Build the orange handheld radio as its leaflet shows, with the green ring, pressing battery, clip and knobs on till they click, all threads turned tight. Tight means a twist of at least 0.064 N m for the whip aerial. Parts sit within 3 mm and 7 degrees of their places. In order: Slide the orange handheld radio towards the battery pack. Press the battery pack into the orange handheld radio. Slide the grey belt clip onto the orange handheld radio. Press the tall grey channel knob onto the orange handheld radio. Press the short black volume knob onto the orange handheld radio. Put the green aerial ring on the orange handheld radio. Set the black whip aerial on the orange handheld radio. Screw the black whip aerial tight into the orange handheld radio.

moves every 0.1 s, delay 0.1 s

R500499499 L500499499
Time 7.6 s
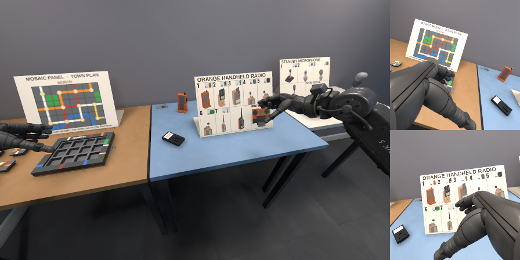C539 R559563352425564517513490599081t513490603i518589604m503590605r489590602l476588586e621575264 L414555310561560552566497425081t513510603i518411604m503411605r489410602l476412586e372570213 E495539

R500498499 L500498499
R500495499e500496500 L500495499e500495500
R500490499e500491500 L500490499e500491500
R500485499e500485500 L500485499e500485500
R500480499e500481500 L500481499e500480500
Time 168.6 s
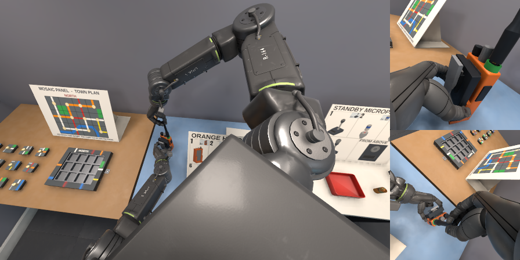C557 R465623338537593498407537506004t513530604i520543604m505549605r492534551l482533546e538542348 L460673336535556575590500457052t514492604i521428605m506428605r491464547l482465542e443618229 E455557

R500500500500509500500
R500500500500521499500r500501498l500501498e498497500
R500500501500538499500
R501500502500554499500
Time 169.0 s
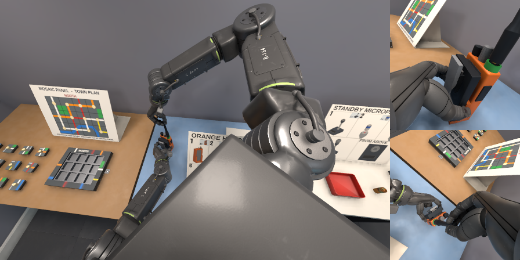C557 R465623338537593494408537516003t513530604i520543604m505549606r492534549l482534544e538542348 L460673336535556575590500457052t514492604i521428605m506428606r491464547l482465542e443618229 E455557

R502501502500565500500
R503501501500569500500t499510497m500492496r500501499e491501500
R503501501500570500500t499511496
R503500500500570500500t501513496i499497499m500493497
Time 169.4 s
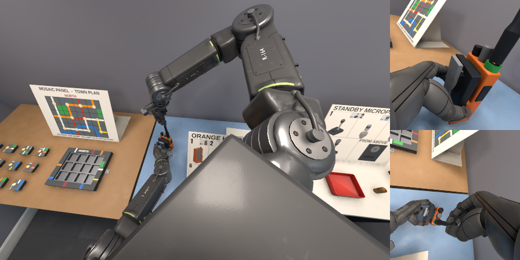C557 R466623338520593468451537578003t513530604i520543604m505549605r492535547l482535543e536542348 L460673336535556575590500457051t514492604i521428605m506428606r491464547l482465542e443619229 E455557

R504500499500571500500r500501500e484502500
R504500498500571499500m500492497e479494499
R504501497499570499500e474485497
R503501496499570499500e474482496
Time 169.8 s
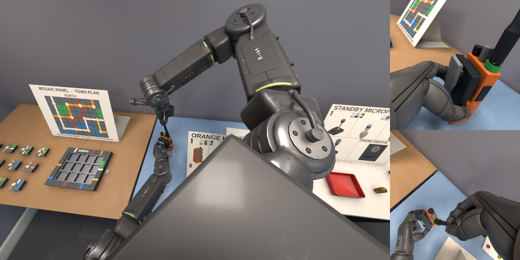C557 R466623338492593463519537591003t513531604i519543604m505549606r492536547l482535543e532541348 L460673336535556575590500457052t514492604i521428605m506428606r491464547l482465542e443618229 E455557

R502501496500570500500e477486496
R502500496500570500500e483494497
R501501495500570500500e489502499
R500501495499571500500e494505500
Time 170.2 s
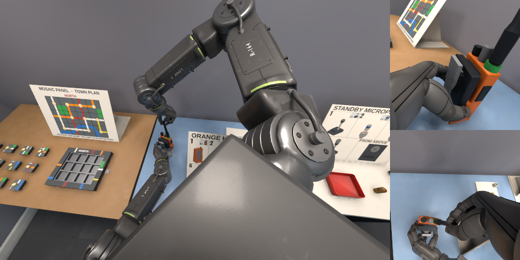C557 R466623338467593482581538544003t514531604i519543604m505549606r492536547l482535543e524536347 L460673336535556575590500457051t514492604i521428605m506428606r491464547l482465542e443618229 E455557

R499501494499571500500
R499501495499570500500
R498501495500570500500
R497501496500570501500
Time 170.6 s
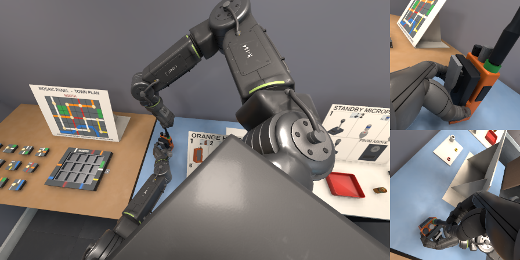C557 R466623338465593514586537466003t514531604i519543604m505549605r492536547l482535543e523538347 L460673336535556575590500457051t514492604i521428605m506428606r491464547l482465542e443618229 E455557

R496501496500570501500
R496501498500570501500
R496501499500571501500
R495501500500571501500t499513495e517506502
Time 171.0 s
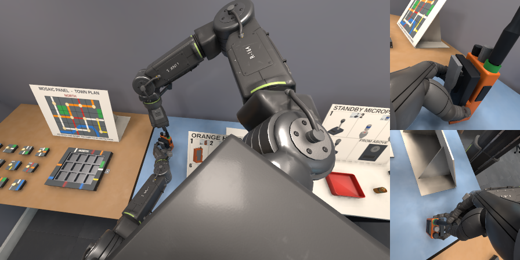C557 R466623337489593536530538412003t514531604i519543604m505549605r492536547l482535543e526540348 L460673336535556575590500457051t514492604i521428605m506428606r491464547l482465542e443618229 E455557

R495500500500571501500
R496501501500570501500
R496501501500561501500
R497500501500549501500e511502500
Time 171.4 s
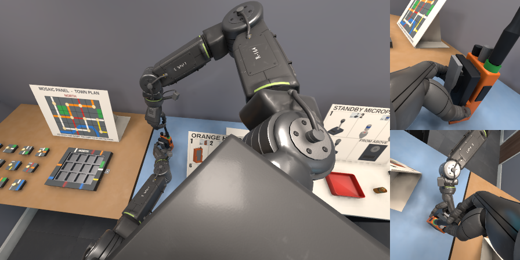C557 R466623337520593532451538421003t513530604i519543604m505549605r492536547l482535543e531541348 L460673336535556575590500457051t514492604i521428605m506428606r491464547l482465542e443618229 E455557

R498500501500532500500
hold
hold
R499500499501501500500
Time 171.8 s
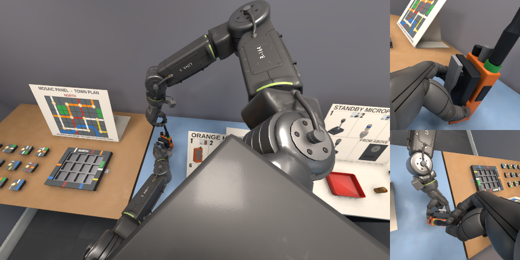C557 R465623338532593519421537452003t513530604i519543604m505549605r492536547l482535543e534540348 L460673336535556575590500457052t514492604i521427605m506428606r491464547l482465542e443618229 E455557

hold
hold
Rt500512496i500499500
Rt500505499m500497499
Rt500499500i500501500m500501500
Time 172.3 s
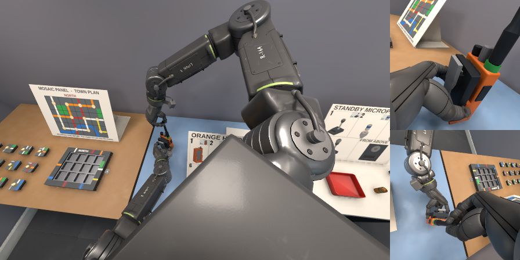C557 R465623337532593519420537452004t513529605i520543604m505549605r492536547l482535543e535540348 L460673336535556575590500457052t514492604i521427605m506428606r491464547l482465542e443618229 E455557

hold
Rt500499500i500502500m500502500
Rt500499500i500503500m500503500
Rt500497499i500505500m500505500
Rt500495500i501510501r500500501l500499503
Rt500494500i500510501r500498505
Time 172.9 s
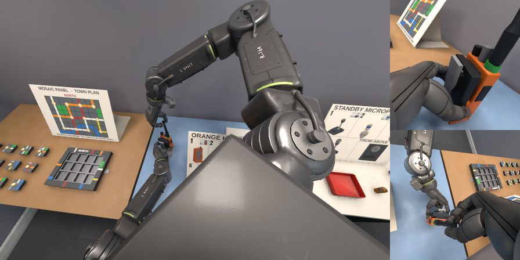C557 R465623337532593520421537452012t513526604i519547604m505553605r492536547l482535543e534540348 L460673336535556575590500457052t514492604i521428605m506428606r491464547l482465542e443618229 E455557

R500500499t500498500i500506501r500499504l501498505
Rl500500503
R501500499500491500500r500498503l500500502
R501499498500479500500r500498503l500500501
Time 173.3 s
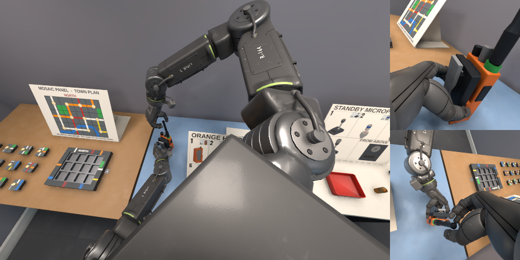C557 R465623337532593520421537452019t513523604i520555605m505555605r492535552l482533548e534540348 L460673336535556575590500457052t514492604i521428605m506428606r491464547l482465542e443618229 E455557

R501499497500462500500l500500501
R502499497500446500500r500501502l501499502
R503500497500435500500
R503500498500431500500
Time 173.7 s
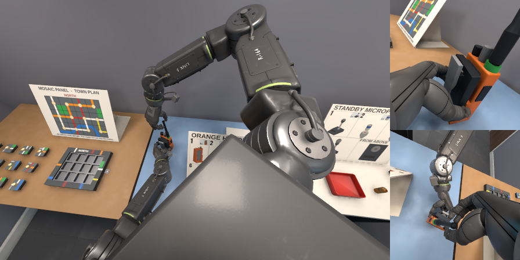C557 R466623337518593533454538419019t513523604i520555605m505555605r492533555l482533549e533542348 L460673336535556575590500457052t514492604i521428605m506428606r491464547l482465542e443618229 E455557

R503499498500430500500
R503499499500430500500e484499499
R503499500500430499500
R502500501500430499500e484490498
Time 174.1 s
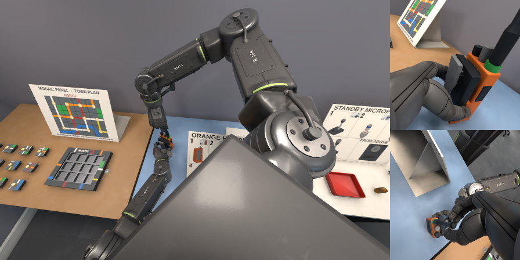C557 R466623337486593535532538413019t513523604i520555605m505555605r492534555l482532550e529544348 L460673336535556575590500457052t514492604i521428605m506428606r491464547l482465542e443619229 E455557

R502500502500430499500e484484497
R501500502501430500500e485480496
R501499503501430500500
R501499503501430500500e497490498
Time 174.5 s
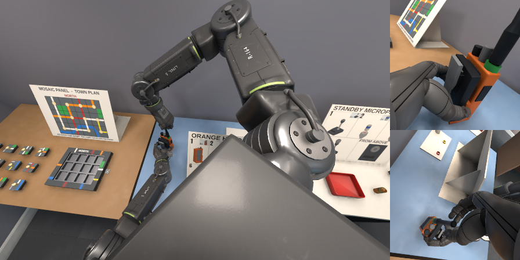C557 R466623338464593513587538468019t513523604i520555605m505555605r492534555l482532550e524540347 L460673336535556575590500457052t514492604i521428605m506428606r491464547l482465542e443618229 E455557

R500499503500430499500
R499500502500430500500
R498500502500430500500e507495500
R497500501500430500500
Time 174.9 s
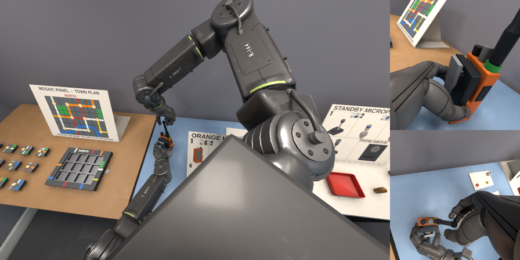C557 R466623338467593481580538546019t513523604i520555605m505555605r492534555l482532550e524537347 L460673336535556575590500457052t514492604i521428605m506428606r491464547l482465542e443618229 E455557

R497499501501430500500
R497499500501430500500
R496499499500430500500e521509503
R496500498500430500500e525517504
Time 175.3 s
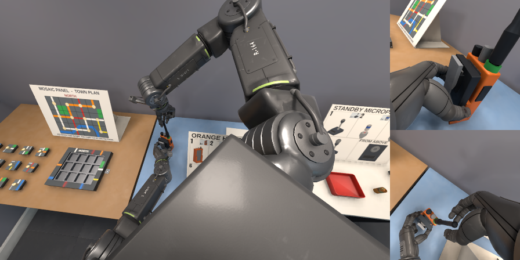C557 R466623338494593463516538591019t513523604i520555605m505555605r492534555l482532550e528536347 L460673336535556575590500457052t514492604i521428605m506428606r491464547l482465542e443618229 E455557

R497500498500430500500e524520503
R497500498500430501500
R497499497500430501500
R497499496500431501500
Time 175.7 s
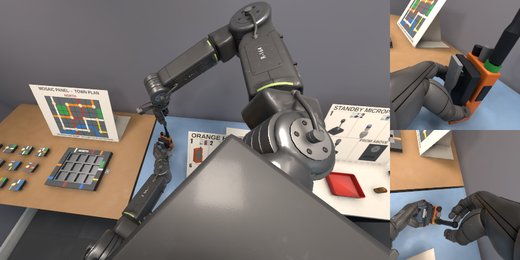C557 R465623338525592471440538571019t513523604i520555605m505555605r492534555l482532550e535541348 L460673336535556575590500457052t514492604i521427605m506428606r491464547l482465542e443618229 E455557

R498499497500439501500
R499499497500451501500
R499499498500468501500
hold
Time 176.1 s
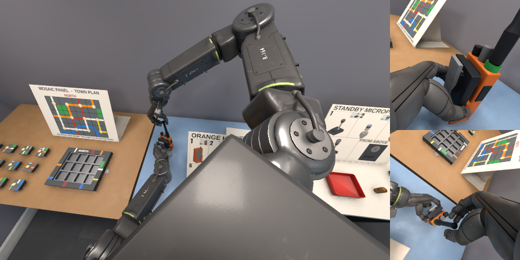C557 R465623338537593495408537514019t513523604i520555605m505555605r492534555l482532550e537542348 L460673336535556575590500457052t514492604i521428605m506428606r491464547l482465542e443618229 E455557

R500500499
hold
hold
Rm500498500
Rt500504500i500496500m500494500
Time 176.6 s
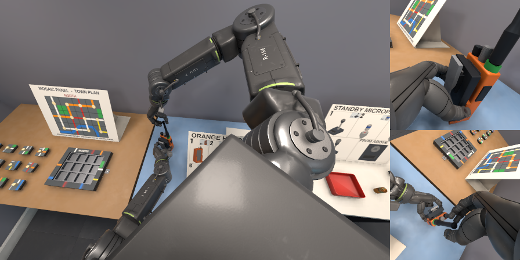C557 R465623338537593498407537507019t513523604i520555605m505555605r492534555l482532550e538542348 L460673336535556575590500457052t514492604i521428605m506428606r491464547l482465542e443618229 E455557

R500499499500500499500
Rt500504500i500495500m500494500
Rt500504500i500495500m500494500
Rt500504500i500495500m500494499
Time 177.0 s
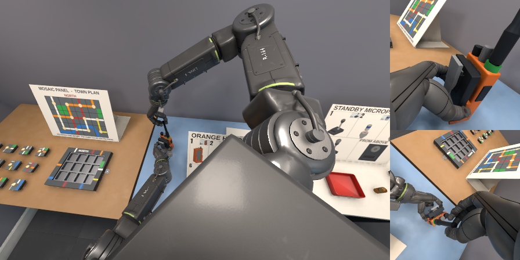C557 R465623338538593498408538507010t513527604i520550605m505549606r492534555l482532550e537542348 L460673336535556575590500457052t514492604i521428605m506428606r491464547l482465542e443618229 E455557

Rt500499500i500495500m500499499 Lt498463490m500518497
Ri500495500
Rt500503500i500498500m500497499
Rt500508498i499498499m500494498r500500499l500501499
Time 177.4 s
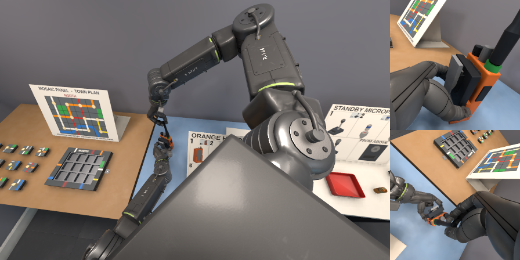C557 R465623338538593498408538507007t513527605i520545606m505548606r492534555l482532550e537542348 L460673336535556575590500457052t514492604i521428606m506428606r491464547l482465542e443618229 E455557

Rt501512497i499497498m499492497r500500497l500500498
hold
Rl501500498
Rr500500498l501500498
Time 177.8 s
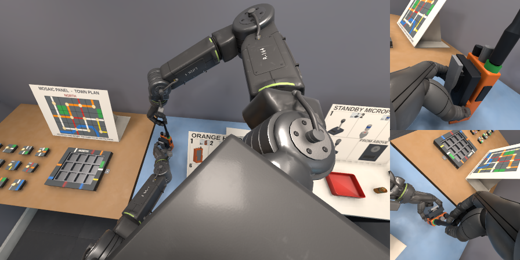C557 R465623338537593498408537507004t513529604i520544605m505547606r492534553l483533548e537542348 L460673336535556575590500457051t513492604i521428606m507428606r491464547l482465542e443618229 E455557

Rt500509497r500500498
Rr500500498l500500498
hold
R500500499500509500500r499500498l500500498e499498500
R500500500500521500500
R501500500500538500500
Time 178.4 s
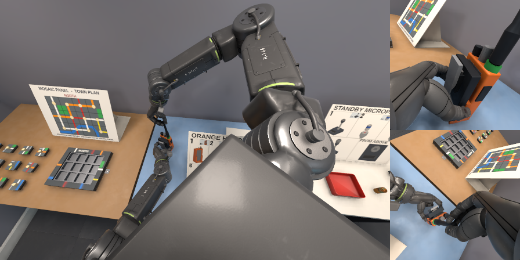C557 R465623338537593497408537509004t513529604i520544605m505547606r492534550l483533545e537542348 L460673336536556575590500457052t513492604i521428606m507428606r491464547l482465542e443618229 E455557

R501500501500554500500r500501498l500501499e497499500
R502500502500564500500t500510497 Lt500463490i497520497
R502500501500569500500t500511496i499496498m500492496
R502500500500570500500t500512496i499495498r500501499l500501499
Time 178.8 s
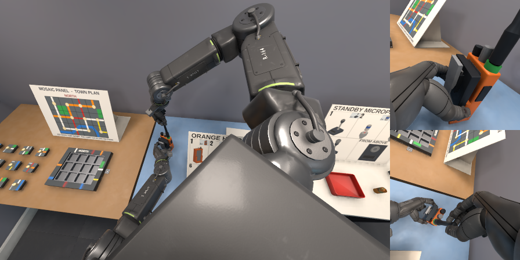C557 R466623338529593476428537559003t513530604i520544605m505547606r492534548l482534544e537542348 L460673336536556575590500457052t513492604i521428605m507428606r491464547l482465542e443618229 E455557

R503500500500571499500m500491496e487502501
R503500499500571499500r500501499
R503500498500570499500t501512496m500492496r500501500l500501500e479493499
R503500497500570500500i498496498e475485497
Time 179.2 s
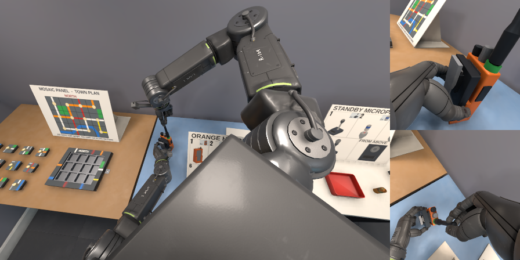C557 R466624338500593462499538593002t513530604i520544605m505546606r492535547l482535543e533543348 L460674336536556575590500457051t513492604i521428605m507428606r491464547l482465542e443618229 E455557

R503500497500570499500e475480496
R502500497500571499500e477486496
R502500496500571499500e482493497
R501500495500570499500e490500499
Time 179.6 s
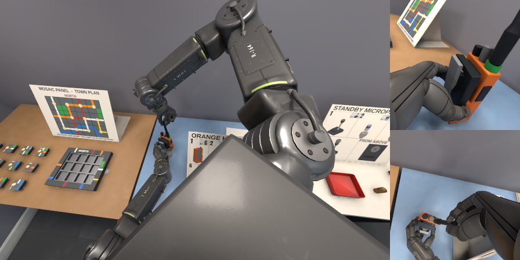C557 R466623338471593475570538561001t513531604i520545605m505546605r492536547l482535543e526538347 L460673336536556575590500457051t513492604i521428605m507428606r491464547l482465542e443618229 E455557

R501500495500570500500e494504500
R500500495500570500500e497504500
R499500495500570500500
R498500495499570500500
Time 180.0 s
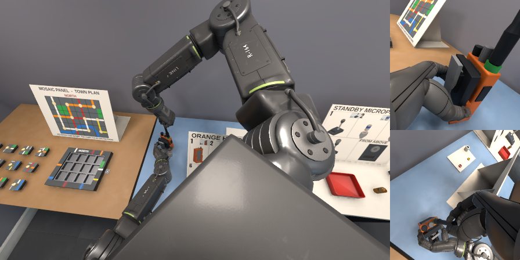C557 R466623338463593506591538485001t513531604i520545605m505545605r492536547l482535543e523538347 L460673336536556575590500457051t513492604i521428605m507428606r491464547l482465542e443618229 E455557

R498500496499570500500
R498500497500570500500
R497500498500570500500
R497500498500570500500
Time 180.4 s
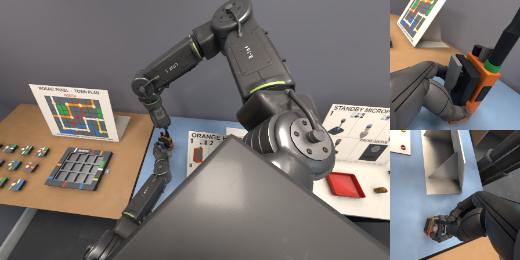C557 R466623337481593532547537420001t513531604i520545605m505545605r492536547l482535543e525539347 L460673336536556575590500457051t513492604i521428605m507428606r491464547l482465542e443619229 E455557

R496500498500570501500e516505502
R497500500500570501500e519507502
R497500500500570501500
R497500501500561500500
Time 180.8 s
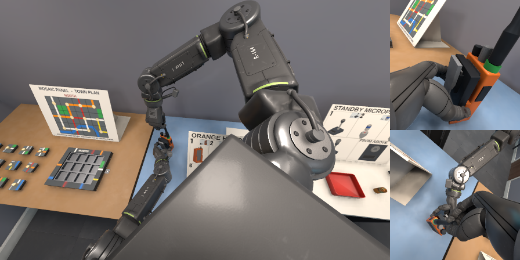C557 R466623337513593536469538413001t513531604i520545605m505545605r492536547l482535543e530541348 L460673336536556575590500457051t513492604i521428605m507428606r491464547l482465542e443618229 E455557

R497500500500549500500
R498500500500532500500
hold
Rt501510497
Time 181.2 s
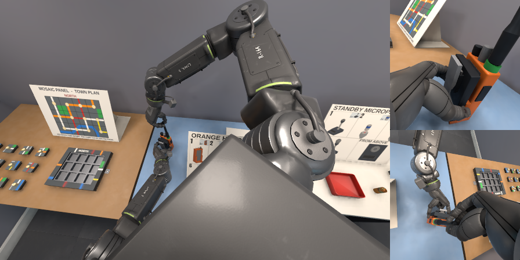C557 R465623337532593520422538450001t513531604i520545605m505545605r492536547l482535543e534540348 L460673336536556575590500457051t513492604i521428605m507428606r491464547l482465542e443618229 E455557

Rt501511496m500493497
hold
Ri499495498 Lt501463490
Rt501509497i499497499m500496498l500499501
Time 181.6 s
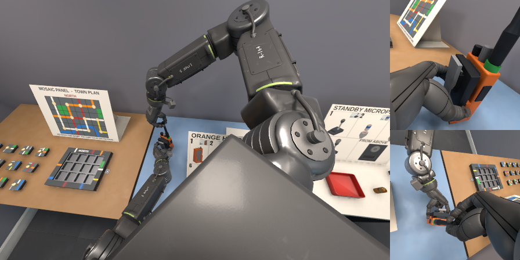C557 R465623337532593519421537452001t513531604i520545605m505545605r492536547l482535543e534540348 L460673336536556575590500457051t513492604i521428605m507428606r491464547l482465542e443618229 E455557

Rt500501499i500503500m501503499r500499503
Rt499494501i501509501m501509500r500498507l501497504
Rt499492501i501509501m501510500r500500505l500499504
Rt499492501i500508501m500510501r500500503l500499503
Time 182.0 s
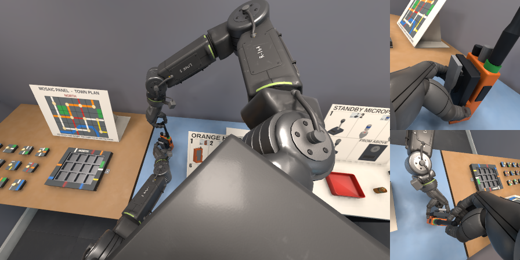C557 R465624337532593519421537452010t513528604i521551605m505550605r492534552l482533546e534540348 L460673336536556575590500457051t514492604i521428605m507428606r491464547l482465542e443618229 E455557

Ri499503500m500504500r500500502l500500502
Rt500499500
Rm500499500r500499502l501500502
R500499499500492500500
R501499498500480500500
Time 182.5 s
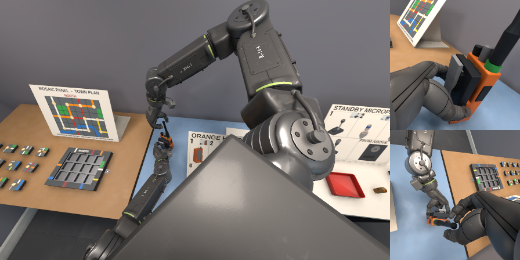C557 R465624337532593520421538451020t512523605i520555605m505556605r492534555l482533549e534540348 L460673336536556575590500457051t514492604i521428605m507428606r491464547l482465542e443618229 E455557

R501499497500462500500
R502500497500446500500
R503500497500435500500
R503500498500431500500
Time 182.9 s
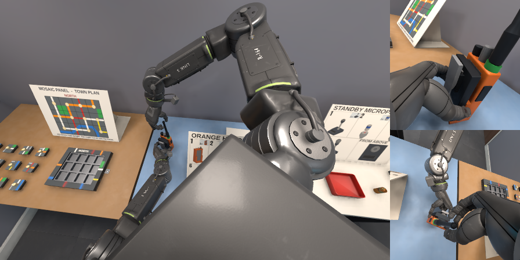C557 R466623337522593531446538425020t512523605i520555605m505555605r492533556l482533550e532542348 L460673336536556575590500457051t514492604i521428605m507428606r491464547l482465542e443618229 E455557

R503499498500430500500
R503499499500430500500e485500499
R503500500500429500500
R503500501500429500500e486492498
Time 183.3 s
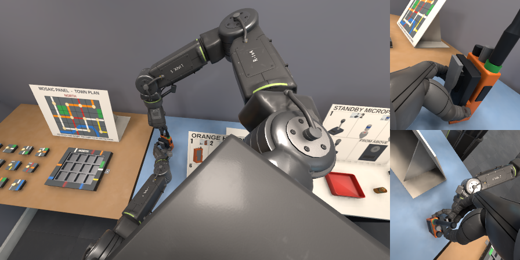C557 R466623337491593536522538410020t512523605i520555605m505555605r492533556l482533550e529544348 L460673336536556575590500457051t514492604i521428605m507428606r491464547l482465542e443618229 E455557

R502500502500430499500e485487497
R501499502501430499500e484482496
R501499502501430500500e488482496
R501499503501430500500
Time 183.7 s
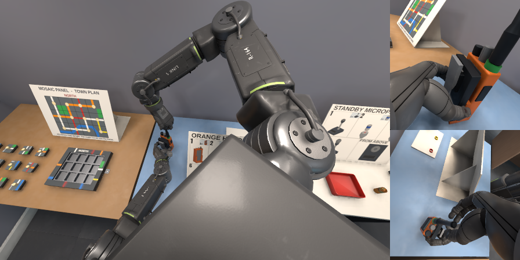C557 R466623337464593512587538469020t512523605i520555605m505555605r492533556l482533550e523538347 L460673336536556575590500457051t514492604i521428605m507428606r491464547l482465542e443618229 E455557

R500500503500430500500
R499500503500430499500e502493499
R498499502500430499500
R497499501501430500500
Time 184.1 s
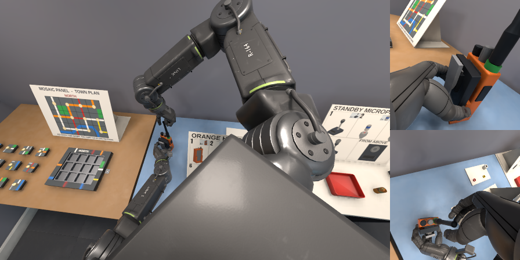C557 R466624338465592484585538537020t512523605i520555605m505555605r492533556l482533550e523536347 L460673336536556575590500457051t514492604i521428605m507428606r491464547l482465542e443618229 E455557

R497499500501430500500
R497500500500430500500e516504502
R497500500500430500500e521511503
R496499499500430501500e526519504
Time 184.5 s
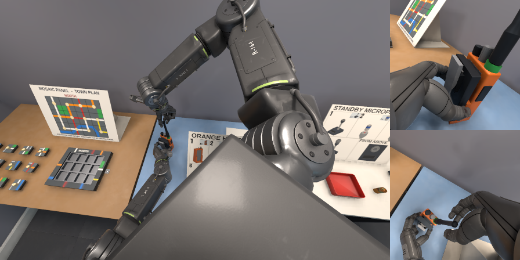C557 R466624338490593464526538589020t512523605i520555605m505555605r492533556l482533550e527535347 L460673336536556575590500457051t514492604i521428605m507428606r491464547l482465542e443618229 E455557

R497499498500430501500e524519503
R497499498500430501500e522517502
R497500497500430501500
R498500496500431500500
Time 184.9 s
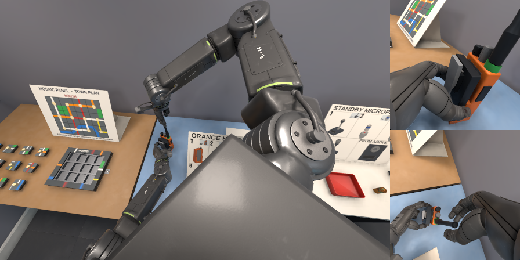C557 R465623338525592471440538570020t512523605i520555605m505555605r492533556l482533550e537542348 L460673336536556575590500457051t514492604i521428605m507428606r491464547l482465542e443619229 E455557

R498500497500439501500
R499500497500451501500
R499499498500469501500
R500499498500484500500
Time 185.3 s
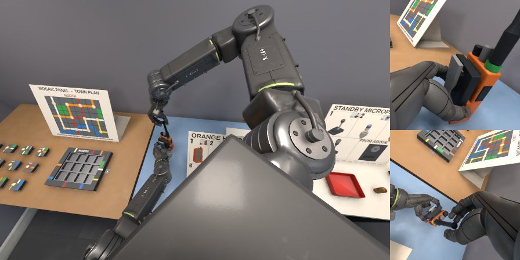C557 R465623338537593495408537514020t512523605i520555605m505555605r492533556l482533550e538543348 L460673336536556575590500457051t514492604i521428605m507428606r491464547l482465542e443618229 E455557

hold
hold
hold
Rt500502500i500499500m500499500
Rt500506500i500495500m500495500
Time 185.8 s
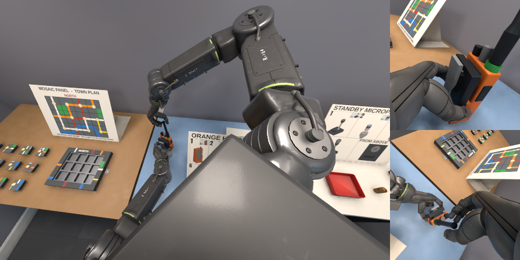C557 R465623338537593498408538506020t512523605i520555605m505555605r492533556l482533550e538543348 L460673336536556575590500457051t514492604i521428605m507428606r491464547l482465542e443618229 E455557

hold
Rt500506500i500495500m500495500
Rt500506500i500495500m500495500
Rt500501500i500495500m500495500
